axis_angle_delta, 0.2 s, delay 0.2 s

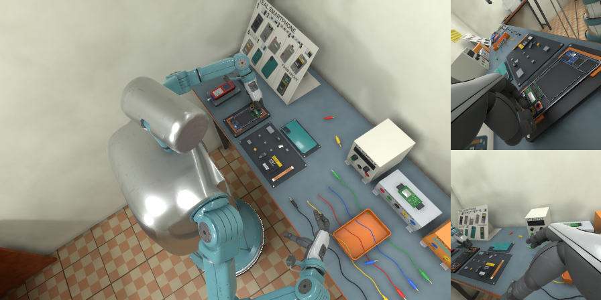R 268 -325 226, 0 82 -57, 100 0 0, 96, tips 15 -12 123, 21 106 124, 4 106 125. L 471 261 20, 0 0 -100, 0 100 0, 0, tips 17 -37 106, 19 -57 107, 6 -44 73. Base. Camera 98 -472 1224, 10 46 -88, 84 -52 -17

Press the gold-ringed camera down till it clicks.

right position: 0.0 0.0 0.0; thumb: 0.0 0.0 0.0
left position: 0.0 0.0 -1.3; rotation: 0.51 -0.82 0.26 0.1; gripper: 0.0; thumb: 0.0 0.0 0.0; index: 0.0 0.0 0.0; middle: 0.0 0.0 0.0
base: 0.0 0.0 0.0
